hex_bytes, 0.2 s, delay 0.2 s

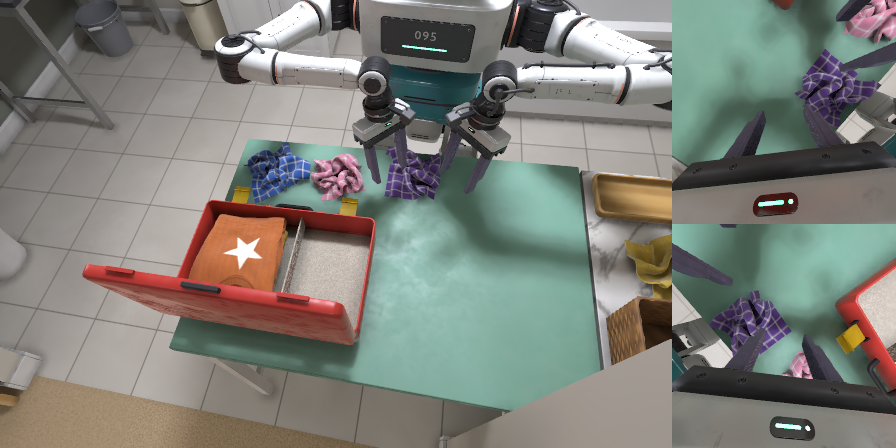R 53 841 642, 12 98 -17, -83 0 -56, 70. L 211 831 601, -17 98 -12, -56 1 83, 70. Base. Camera 932, -8 86 50, 100 9 0

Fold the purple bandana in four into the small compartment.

7DB8447FA800800800C4684486F84282A7AE703C33800800800
